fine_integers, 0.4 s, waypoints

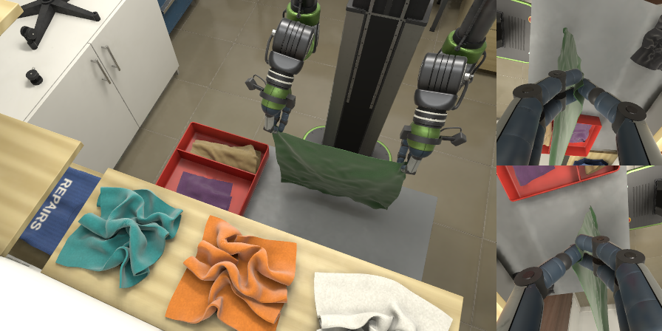R 464 -168 386, 7 0 -100, -99 15 -7, 0, tips 0 -4 146, 12 5 147, -12 5 147. L 463 157 385, 7 0 -100, 99 16 7, 0, tips 0 6 147, 12 -5 148, -12 -5 148. Base. Camera 972 30 1183, -42 -24 -88, -38 92 -8
46384,-16803,38625,-20108,23462,-658,0,0,-412,14636,1152,470,14729,-1151,483,14740,46284,15677,38516,20047,23480,708,0,0,579,14652,1151,-543,14759,-1152,-473,14788,0,0,0

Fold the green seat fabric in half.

45887,-16790,38840,-20099,23453,-684,0,0,796,14026,1151,-427,14330,-1151,-489,14333,45781,15697,38706,20029,23459,734,0,0,-615,14130,1152,447,14304,-1151,612,14289,-5,-3,-1
